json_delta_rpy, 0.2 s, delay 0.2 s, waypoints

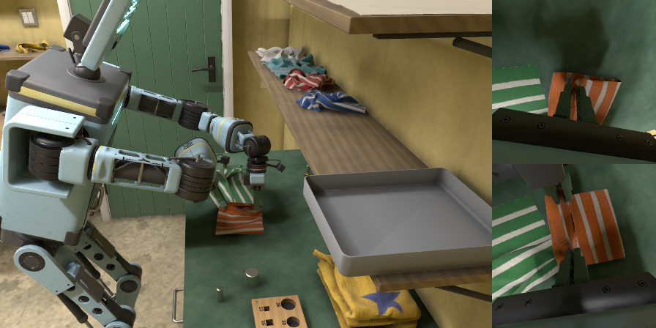R 454 10 848, 45 -29 -85, -9 -96 28, 3. L 566 -3 836, -3 -28 -96, -9 -95 29, 11. Base. Camera 404 -1123 1600, 10 88 -47, 99 -11 0

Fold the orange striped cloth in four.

{"right": {"position": {"x": 0.4, "y": 9.3, "z": 2.3}, "rotation": {"roll": 5.7, "pitch": 0.0, "yaw": 0.3}, "grip": 0.29}, "left": {"position": {"x": 0.9, "y": 9.3, "z": 1.6}, "rotation": {"roll": 5.6, "pitch": -0.6, "yaw": 0.0}, "grip": 0.32}, "base": {"forward": 0.0, "left": -0.8, "turn_left": 0.0}}
